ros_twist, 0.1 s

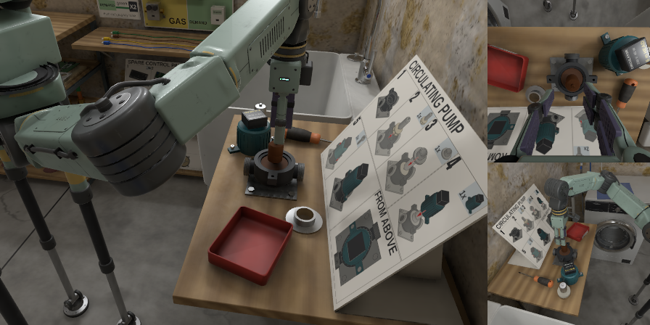R 617 237 141, 1 0 -100, -26 96 0, 51. Base. Camera 790 -364 511, -31 74 -60, 92 40 2

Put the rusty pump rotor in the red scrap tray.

twist: {linear: {x: -0.014, y: 0.009, z: -0.015}, angular: {x: 0.00, y: 0.00, z: 0.00}}
gripper: {position: 0.051}
cmd_vel: {linear: {x: 0.000, y: 0.000}, angular: {z: 0.00}}
